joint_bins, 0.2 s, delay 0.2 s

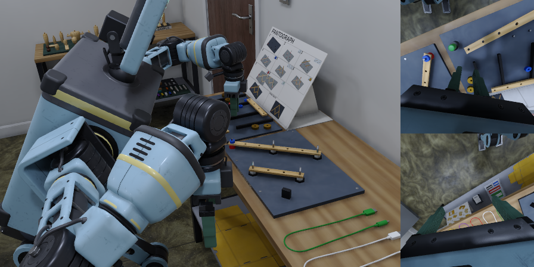R joints 146 81 -82 125 -67 114 -130, 349 -384 231, 0 0 -100, 0 100 0, 110. L joints 110 74 -72 121 92 -98 34, 423 359 89, 0 0 -100, 23 97 0, 26. Torso joints 342. Base. Camera 386 -996 744, -6 88 -48, 100 3 -8

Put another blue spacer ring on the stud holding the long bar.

128 128 128 128 128 128 128 255 126 136 130 117 127 129 82 67 128 128 128 128
